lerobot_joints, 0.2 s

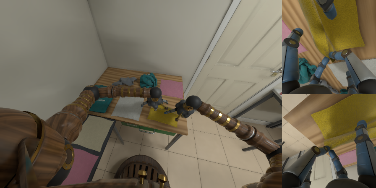R joints 67 62 -104 131 40 -92 50, 580 -239 885, 35 -5 -94, 91 24 33, 1, tips 0 -9 180, 122 0 175, 0 12 180, -115 0 177. L joints 30 65 -98 114 43 -89 99, 623 -18 872, 35 -5 -94, -91 -25 -33, 2, tips 0 12 175, 116 0 177, 0 -10 174, -116 0 177. Torso joints 352. Base. Head 11 49. Camera 113 13 1593, 64 12 -76, 18 -98 0
{"right_j1.pos": 66.5, "right_j2.pos": 62.1, "right_j3.pos": -103.8, "right_j4.pos": 130.6, "right_j5.pos": 40.3, "right_j6.pos": -91.8, "right_j7.pos": 49.8, "right_grip.pos": 0, "right_thumb_x.pos": 0.0, "right_thumb_y.pos": -8.6, "right_thumb_z.pos": 179.8, "right_index_x.pos": 122.4, "right_index_y.pos": 0.0, "right_index_z.pos": 175.1, "right_middle_x.pos": -0.3, "right_middle_y.pos": 11.9, "right_middle_z.pos": 179.7, "right_ring_x.pos": -115.5, "right_ring_y.pos": 0.0, "right_ring_z.pos": 176.9, "left_j1.pos": 29.8, "left_j2.pos": 64.5, "left_j3.pos": -98.0, "left_j4.pos": 114.0, "left_j5.pos": 43.3, "left_j6.pos": -88.7, "left_j7.pos": 98.6, "left_grip.pos": 1, "left_thumb_x.pos": 0.0, "left_thumb_y.pos": 12.0, "left_thumb_z.pos": 175.1, "left_index_x.pos": 116.1, "left_index_y.pos": 0.0, "left_index_z.pos": 176.9, "left_middle_x.pos": 0.4, "left_middle_y.pos": -9.9, "left_middle_z.pos": 174.0, "left_ring_x.pos": -115.9, "left_ring_y.pos": 0.0, "left_ring_z.pos": 176.8, "t1.pos": 352.1, "forward.pos": 0.0, "left.pos": 0.0, "turn_left.pos": 0.0, "pan.pos": 10.6, "tilt.pos": 49.0}

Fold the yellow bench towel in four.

{"right_j1.pos": 68.6, "right_j2.pos": 61.4, "right_j3.pos": -107.8, "right_j4.pos": 133.7, "right_j5.pos": 34.8, "right_j6.pos": -91.4, "right_j7.pos": 51.8, "right_grip.pos": 0, "right_thumb_x.pos": 0.0, "right_thumb_y.pos": 16.7, "right_thumb_z.pos": 163.0, "right_index_x.pos": 129.1, "right_index_y.pos": 0.0, "right_index_z.pos": 170.5, "right_middle_x.pos": -0.2, "right_middle_y.pos": -22.7, "right_middle_z.pos": 155.5, "right_ring_x.pos": -116.1, "right_ring_y.pos": 0.0, "right_ring_z.pos": 176.9, "left_j1.pos": 31.2, "left_j2.pos": 63.8, "left_j3.pos": -100.7, "left_j4.pos": 117.3, "left_j5.pos": 39.0, "left_j6.pos": -89.1, "left_j7.pos": 101.3, "left_grip.pos": 0, "left_thumb_x.pos": 0.0, "left_thumb_y.pos": -2.6, "left_thumb_z.pos": 165.5, "left_index_x.pos": 116.1, "left_index_y.pos": 0.0, "left_index_z.pos": 177.0, "left_middle_x.pos": 0.4, "left_middle_y.pos": 11.3, "left_middle_z.pos": 158.9, "left_ring_x.pos": -116.1, "left_ring_y.pos": 0.0, "left_ring_z.pos": 176.3, "t1.pos": 351.6, "forward.pos": 0.1, "left.pos": 0.0, "turn_left.pos": 0.0, "pan.pos": 10.6, "tilt.pos": 49.0}
